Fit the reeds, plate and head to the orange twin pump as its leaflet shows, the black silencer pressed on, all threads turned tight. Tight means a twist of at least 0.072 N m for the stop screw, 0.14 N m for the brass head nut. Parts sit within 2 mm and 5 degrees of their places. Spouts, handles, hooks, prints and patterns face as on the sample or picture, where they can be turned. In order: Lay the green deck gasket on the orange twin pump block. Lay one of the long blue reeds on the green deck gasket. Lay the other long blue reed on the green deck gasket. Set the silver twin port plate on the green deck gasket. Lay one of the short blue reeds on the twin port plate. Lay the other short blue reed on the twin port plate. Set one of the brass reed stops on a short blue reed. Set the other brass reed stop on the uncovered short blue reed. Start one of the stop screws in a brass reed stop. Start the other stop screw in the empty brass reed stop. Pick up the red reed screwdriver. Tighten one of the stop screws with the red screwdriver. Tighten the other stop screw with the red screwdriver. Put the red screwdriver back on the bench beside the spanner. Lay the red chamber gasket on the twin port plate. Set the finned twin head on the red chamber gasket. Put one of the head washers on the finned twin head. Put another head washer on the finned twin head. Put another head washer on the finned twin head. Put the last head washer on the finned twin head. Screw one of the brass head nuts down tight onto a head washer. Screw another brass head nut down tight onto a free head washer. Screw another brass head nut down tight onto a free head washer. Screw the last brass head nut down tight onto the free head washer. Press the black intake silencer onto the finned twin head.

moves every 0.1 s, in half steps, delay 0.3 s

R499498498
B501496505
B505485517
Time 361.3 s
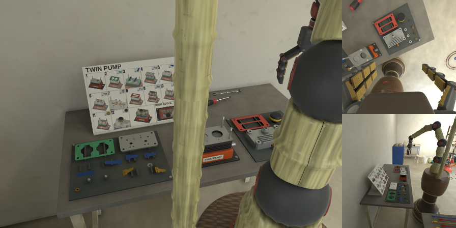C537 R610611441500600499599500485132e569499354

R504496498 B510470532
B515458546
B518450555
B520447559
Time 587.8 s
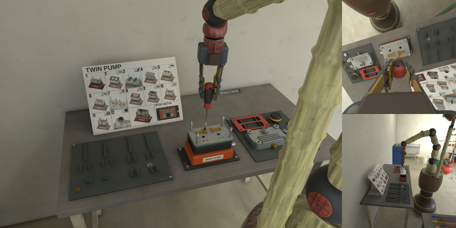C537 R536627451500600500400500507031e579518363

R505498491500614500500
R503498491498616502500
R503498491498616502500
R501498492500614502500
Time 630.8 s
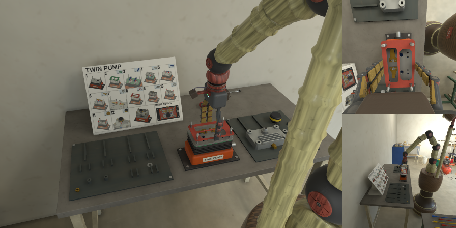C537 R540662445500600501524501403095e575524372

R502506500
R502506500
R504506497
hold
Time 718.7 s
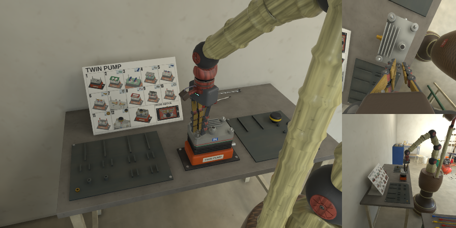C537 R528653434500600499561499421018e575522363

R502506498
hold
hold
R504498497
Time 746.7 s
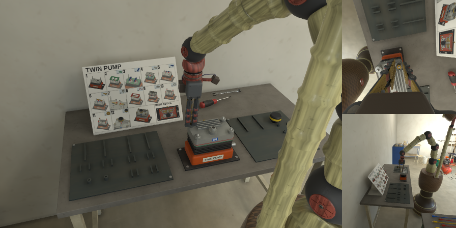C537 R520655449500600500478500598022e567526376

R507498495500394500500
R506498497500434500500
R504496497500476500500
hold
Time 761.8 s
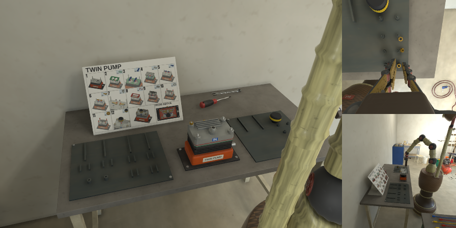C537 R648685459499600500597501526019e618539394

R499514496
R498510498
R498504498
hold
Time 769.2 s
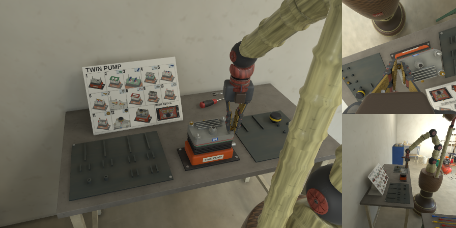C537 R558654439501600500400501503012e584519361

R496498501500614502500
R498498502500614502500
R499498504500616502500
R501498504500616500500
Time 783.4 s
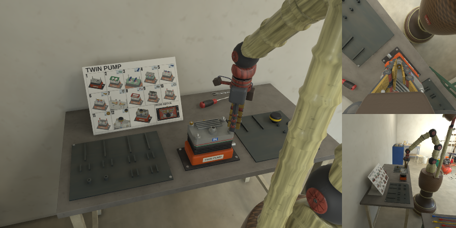C537 R560655439500600501450501413012e584519361

R506496497500456500500
R506496501498408500500
R505498505498386500500
R503500508498384500500
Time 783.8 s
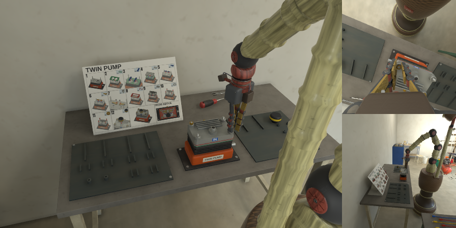C537 R559655439501600500424501435017e584519361

R503498506500384500500
R501496504500384500500
R500496502500382500500
R499496504500382500500
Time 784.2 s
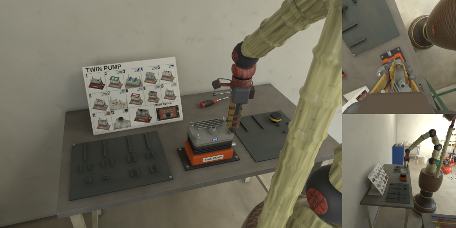C537 R560655440501600499497499400022e584519362

R499496504500384500500
R496498503500384500500
R496498501500384500500
R496496499500384500500
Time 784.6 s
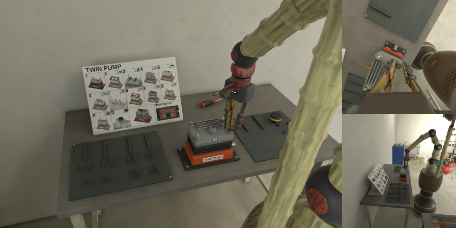C537 R559655441501600500568500426022e584520363

R497496496500384500500
R497498496500384500500
R497498494500384500500
R497496494500384500500
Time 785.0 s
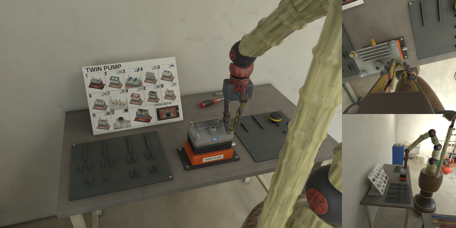C537 R558655441500600500599500515022e583520364

R499496492500382498500
R499498492500382498500
R501498492500384500500
R503496493500384500500
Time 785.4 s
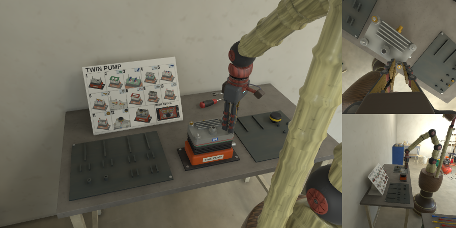C537 R557655441500600500552500585022e583520363

R505496493500384500500
R505496493498384500484
R505498493498386500500
R505498495500394500500
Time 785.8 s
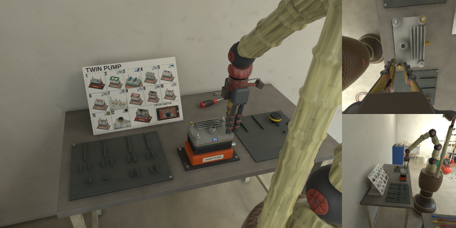C537 R557655439501600500468500595022e583519362

R505496495500434500500
hold
hold
R504496497500500500500
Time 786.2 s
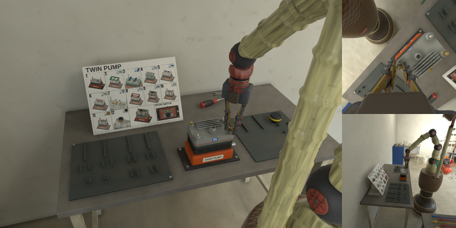C537 R558655439501600500410501544016e583519362

hold
hold
R502496500500550500500
R500498502502598500500
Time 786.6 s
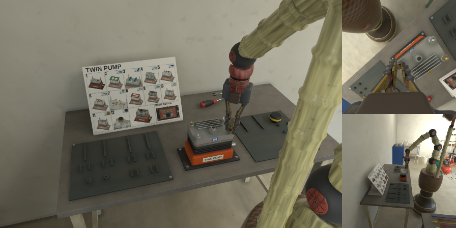C537 R558655438500600499408501540012e584519362

R501498504502616500500
R501498504500618500500
R503498506500620500500
R505498505500620500500
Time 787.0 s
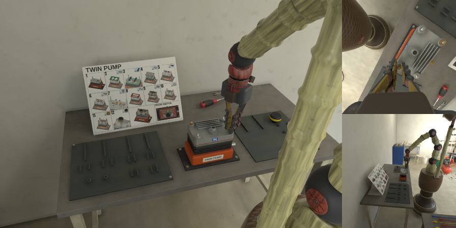C537 R557655439501600500435501576012e583519362

R507498505500618500500
R509498503500618500500
R511498502502618500500
R510498500500620500500
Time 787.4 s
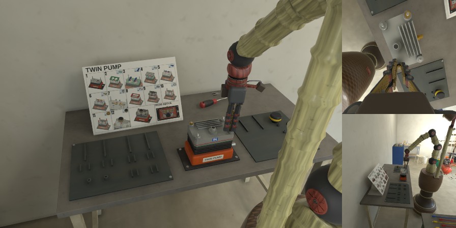C537 R556655441500600499517501599012e583520363

R512498498500620500500
R512498498500618498500
R512498496500618498500
R511498494500618500500
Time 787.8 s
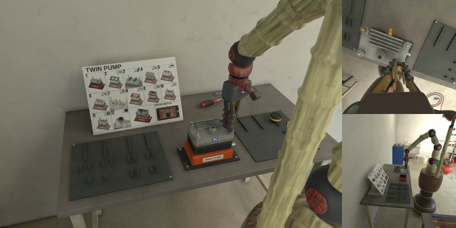C537 R557655442500600500587500550012e583520364

R511498492498618500500
R509498492498620500500
R509498490498620500500
R507498491500618500500
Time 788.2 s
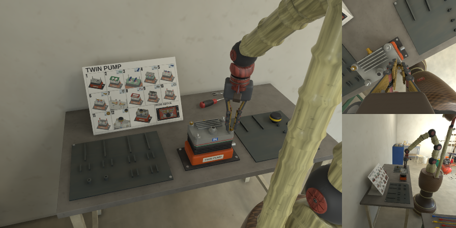C537 R559655442500600501597500477012e584520363

R504498489500618500500
R502498489500618500500
R502498489500618500500
R500498490500620500500
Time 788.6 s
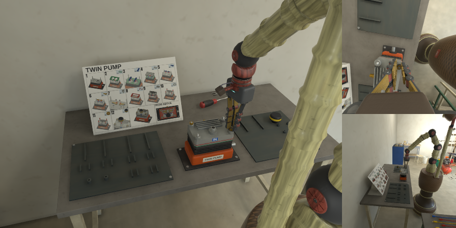C537 R560655441500600500534500406012e584520363

R499498492500620502500
R499498492500608502510
R499498496500566500500
R502498498498514500500
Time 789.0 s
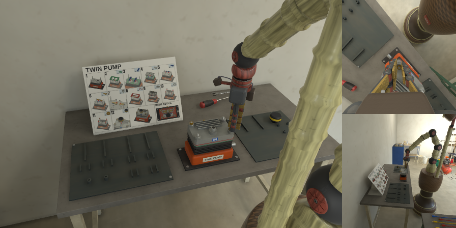C537 R560655439501600500449500414012e584519362

R504498501498452500500
R507498503500406500500
R505496503500388500500
R505496503500384500500
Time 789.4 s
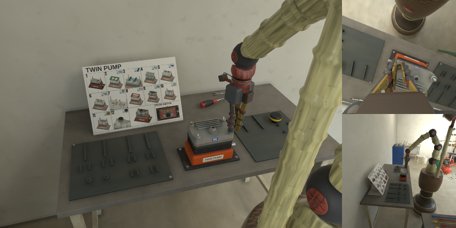C537 R560655439501600499424500436014e584519362

R503496506500384500500
R501496506500384500500
R501496504500382500500
R498498502498382500500
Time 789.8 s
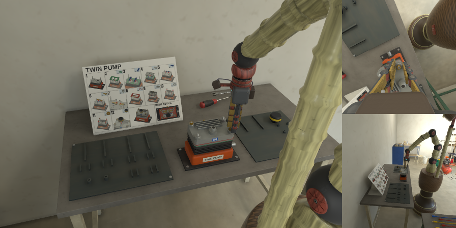C537 R560655440501600500496500400022e584519362

R498498502498384500500
R496496503500384500500
R496496501500384500500
R496496499500384500500
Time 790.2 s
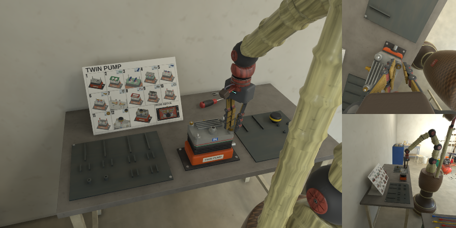C537 R560655441501600499574499433022e584520363

R496498499500384500500
R497498496500384500500
R497498494500384500500
R497496494500384500500
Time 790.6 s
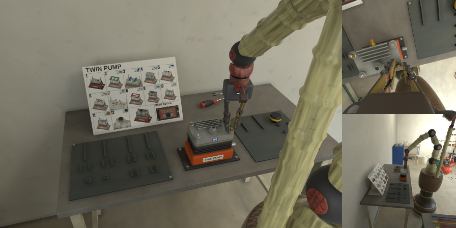C537 R558655442501600500600499503022e583520364

R499496494500382500500
R501496492500382500500
R501498492500384500500
R501498492500384500500
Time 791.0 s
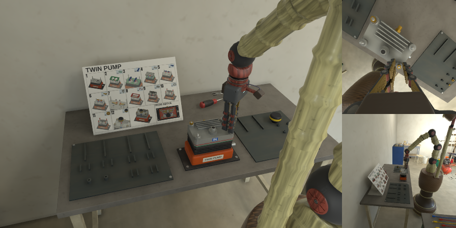C537 R557655441501600500562500578022e583520364

R503498491500384500500
R505496493500384500484
R507496493500386498500
R507496495500394498500
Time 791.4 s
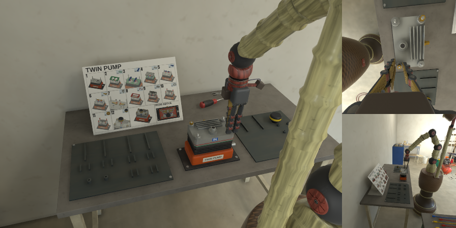C537 R557655440500600500469500595022e583520363

R506498497500434500500
hold
hold
R503496495500500500500
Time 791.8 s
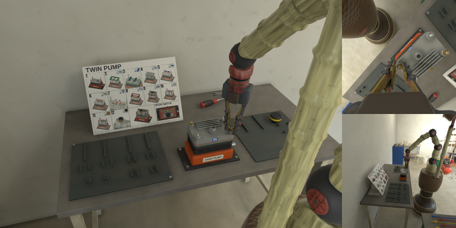C537 R558655439501600500411501545017e583519362

hold
hold
R502496498500546500500
R500496498500592500500
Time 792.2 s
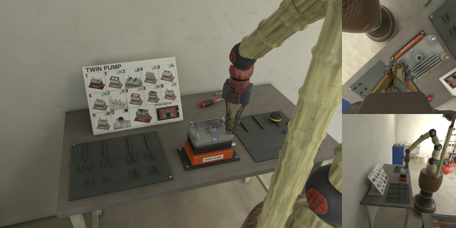C537 R558655439500600500409500541012e584519362

R500496500500608500500
R500496500500610500500
R500496500500610502500
R502496502500610502500
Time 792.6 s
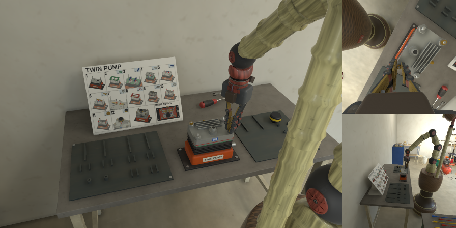C537 R557655439501600500427500568012e583519362

R504496501500610500500
R504496501500612500500
R506496501500612500500
R506496501500610500500
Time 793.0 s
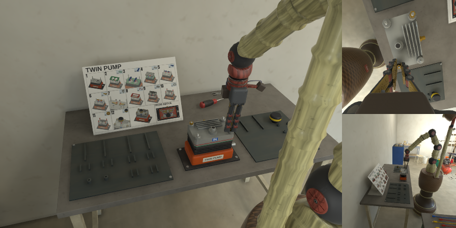C537 R557655440500600500508500600012e583520363

R508496501500610500500
R508496499500610500500
R510496498500610500500
R510496496500606502500
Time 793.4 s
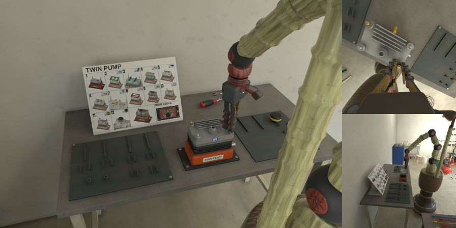C537 R557655441501600500578500563012e583520364

R510496496500582500500
R508496497500558500500
R508496497500546500500
R505496495500542500500
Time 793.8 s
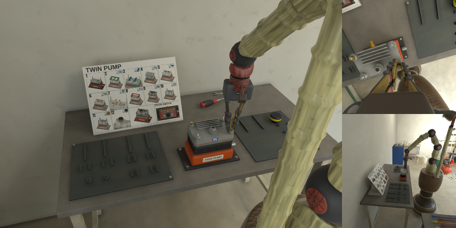C537 R558655442500600500600500491012e583520364

R505496495500540500500
R505496495500542500500
R507496495498542500500
R507496495498542500500
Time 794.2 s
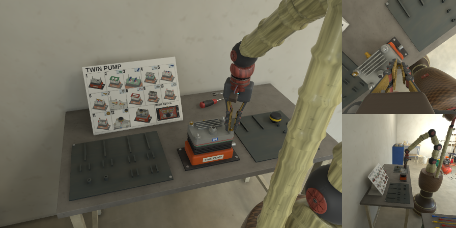C537 R559655442500600500591500459012e584520363

R507496495500542498500
R505496495500542498500
R505496495500542500500
R505496495498542500500
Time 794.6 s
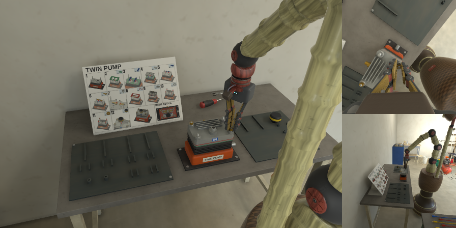C537 R559655441500600500578500437012e584520363

R505496495498542500500
R505496493500540500500
R505496495500532500500
R505496495500522500500
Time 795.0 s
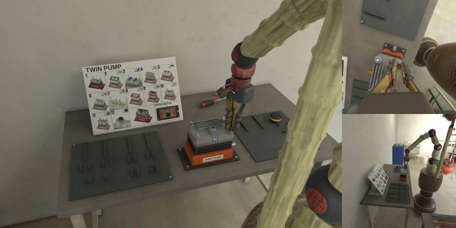C537 R560655441500600500556500417012e584520363

R505496495498518498500
R505496495498518498500
R505496495500516500500
R502496498500496500500
